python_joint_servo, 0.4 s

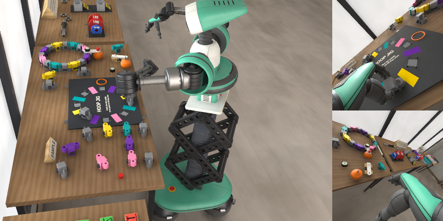R joints 121 95 -104 125 -114 76 -127, 445 -396 226, 0 1 -100, 93 -36 -1, 96, tips 15 -12 123, 21 106 124, 4 106 125, -13 107 122, -28 104 102. L joints 93 31 -109 124 44 -97 128, 406 67 56, 3 -1 -100, -87 -49 -2, 30, tips 14 -24 124, 24 -69 125, 6 -69 126, -10 -43 56, -22 -41 51. Torso joints 251. Base. Camera -190 1517 1187, 20 -76 -62, -95 -31 8
right.servo_j([2.111, 1.658, -1.811, 2.183, -1.992, 1.331, -2.218])
right.gripper.move(0.096)
right.move_thumb(0.015, -0.012, 0.123)
right.move_index(0.021, 0.106, 0.124)
right.move_middle(0.004, 0.106, 0.125)
right.move_ring(-0.013, 0.107, 0.122)
right.move_little(-0.028, 0.104, 0.102)
left.servo_j([1.616, 0.539, -1.898, 2.171, 0.762, -1.698, 2.237])
left.gripper.move(0.030)
left.move_thumb(0.014, -0.024, 0.124)
left.move_index(0.024, -0.069, 0.125)
left.move_middle(0.006, -0.069, 0.126)
left.move_ring(-0.010, -0.043, 0.056)
left.move_little(-0.022, -0.041, 0.051)
torso.move(0.251)
base.move(0.000, 0.000, 0.000)

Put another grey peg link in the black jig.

left.gripper.move(0.035)
left.move_thumb(0.015, -0.021, 0.124)
left.move_index(0.024, -0.071, 0.125)
left.move_middle(0.007, -0.072, 0.126)
left.move_ring(-0.010, -0.044, 0.056)
left.move_little(-0.021, -0.041, 0.052)
